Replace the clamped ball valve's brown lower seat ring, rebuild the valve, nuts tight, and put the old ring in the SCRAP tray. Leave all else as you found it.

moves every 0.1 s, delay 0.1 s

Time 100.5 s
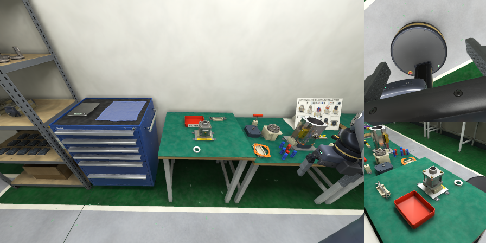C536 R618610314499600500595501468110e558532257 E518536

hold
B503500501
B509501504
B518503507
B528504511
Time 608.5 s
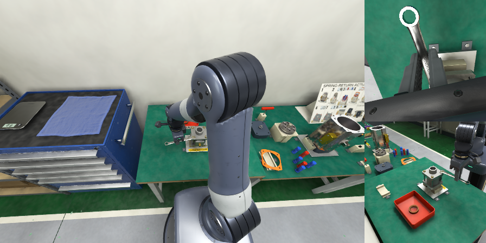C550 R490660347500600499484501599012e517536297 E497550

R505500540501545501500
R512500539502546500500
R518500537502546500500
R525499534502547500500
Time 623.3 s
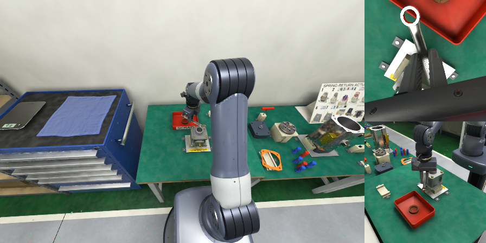C550 R514658385497600503561500580012e528545319 E497550

R525500519500536500500
R531499519500541500500
R536499515501544500500
R539499510501545500500
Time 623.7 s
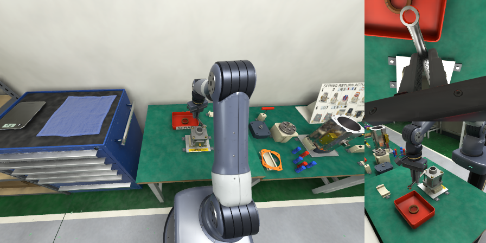C550 R524658393498600502593501537012e532548323 E497550

R540499503501545500500
R541499497501545499500
R540499490500545499500
R539498484500545499500
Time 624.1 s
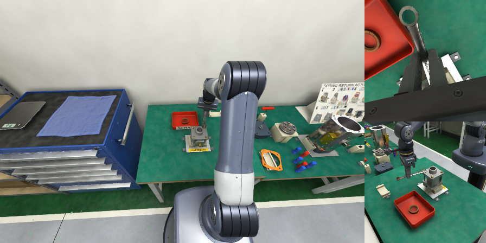C550 R539658394499600504596502473012e539548324 E497550

R537498477500546499500
R533499472499545499500
R527499470498541499500
R520499471498535499500
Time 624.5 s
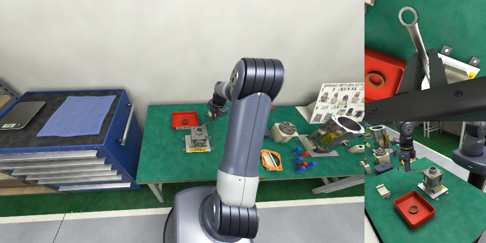C550 R552658386501600504561503421013e545545319 E497550

R514499476497527499500
R510499480497519499500
R508499485497511499500
hold
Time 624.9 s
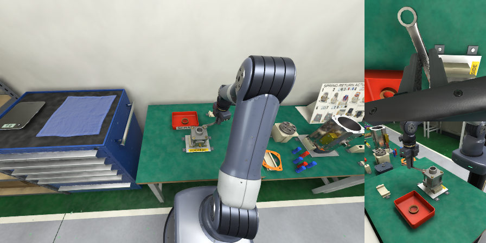C550 R556658380502600504534503406013e546542315 E497550

hold
R505499491497504500500
hold
hold
R505500491
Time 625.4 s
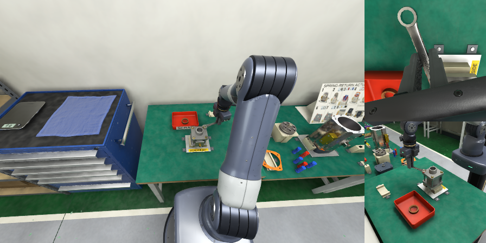C550 R556658380502600504533503406013e547542314 E497550

R505500490497505499500
R506500488497507499500
R506500487497507499500
R506500488497507499500
R505500487497507499500
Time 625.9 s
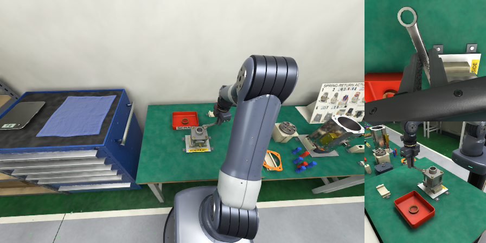C550 R556658379502600504529503404013e547541314 E497550

R505500487497508500500
R505500487497508500500
R505500487496508500500
R505500487496508500500
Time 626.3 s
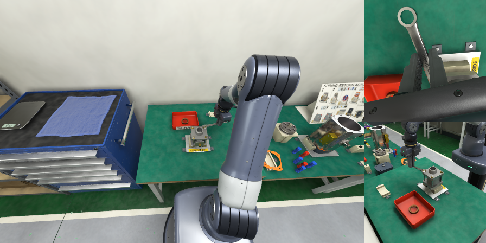C550 R556658378503600504523504403013e547541313 E497550

R505500487497508500500
R505500487497507499500
R504500486496507499500
R504501486496508500500
